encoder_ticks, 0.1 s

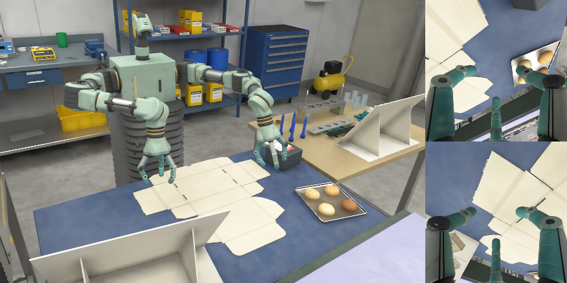R joints 103 28 -103 82 -121 95 116, 626 -176 99, 24 -6 -97, 2 100 -6, 80, tips 0 -48 147, 41 24 147, -41 24 147. L joints 96 23 -94 51 -127 89 93, 745 248 111, 40 10 -91, -1 99 11, 79, tips 0 48 146, 41 -23 147, -41 -23 147. Torso joints 295. Base. Camera 1528 -531 764, -75 47 -47, 51 86 4
3218,2366,881,2980,677,3134,3365,80,0,-48,147,41,24,147,-41,24,147,3144,2304,977,2626,602,3057,3108,79,0,48,146,41,-23,147,-41,-23,147,295,0,0,2048

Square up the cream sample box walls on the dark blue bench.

3185,2315,880,2799,656,3064,3281,80,0,-48,147,41,24,147,-41,24,147,3118,2309,980,2635,594,3032,3129,79,0,48,146,41,-24,147,-41,-24,147,295,0,0,2048
